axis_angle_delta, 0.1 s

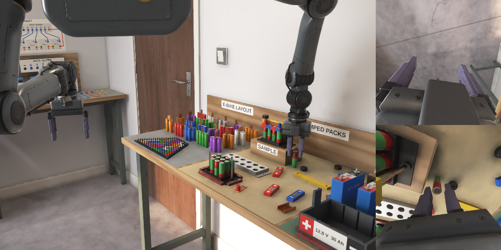R 239 -610 63, 0 0 -100, -59 -81 0, 29. L 261 187 184, 0 0 -100, 0 -100 0, 94. Base. Camera -907 2 523, 95 -17 -27, -18 -98 -2

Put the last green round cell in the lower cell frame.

right position: 0.0 0.0 0.0; gripper: 0.9
left position: 0.0 0.0 0.0
base: 0.0 0.0 0.0
